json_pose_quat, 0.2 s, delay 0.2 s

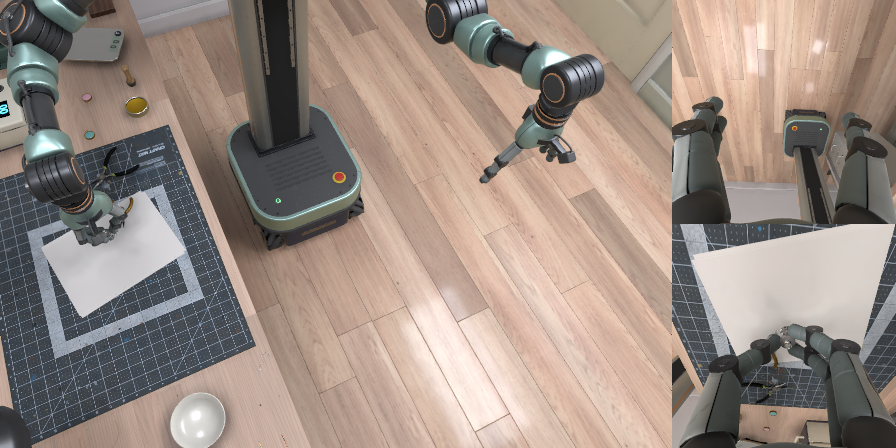R 397 -558 80, -8 1 -100, 14 -99 -2, 6, tips 0 -11 144, 12 12 146, -12 11 146. L 656 236 205, 0 0 -100, 0 -100 0, 126, tips 0 75 145, 12 -74 147, -12 -74 147. Camera 995 -355 1027, -40 22 -89, 42 91 4
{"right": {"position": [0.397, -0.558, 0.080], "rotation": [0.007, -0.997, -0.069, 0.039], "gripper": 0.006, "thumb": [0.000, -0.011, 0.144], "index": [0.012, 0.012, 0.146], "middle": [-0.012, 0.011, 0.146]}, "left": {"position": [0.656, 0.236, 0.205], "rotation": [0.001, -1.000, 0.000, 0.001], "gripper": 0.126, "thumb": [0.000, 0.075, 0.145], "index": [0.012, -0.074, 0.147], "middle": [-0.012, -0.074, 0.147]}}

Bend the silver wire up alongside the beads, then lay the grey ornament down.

{"right": {"position": [0.396, -0.556, 0.082], "gripper": 0.000, "thumb": [0.000, -0.001, 0.140], "index": [0.012, 0.002, 0.142], "middle": [-0.012, 0.004, 0.143]}, "left": {"position": [0.656, 0.237, 0.205]}}
